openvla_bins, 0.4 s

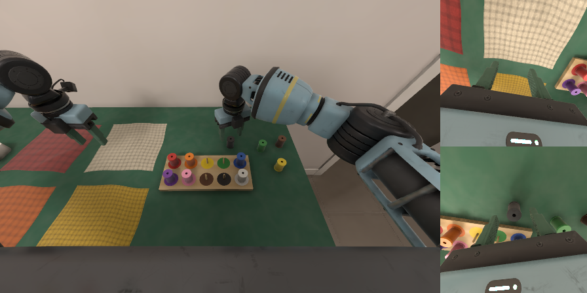R 41 -44 563, -1 62 79, 92 -31 25, 62. L -400 -19 458, -1 62 79, 100 3 -1, 59. Base. Head 0 52. Camera 479, 0 -62 -79

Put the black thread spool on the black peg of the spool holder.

128 146 151 128 128 128 145 128 128 128 128 128 128 137 128 128 128 128 128
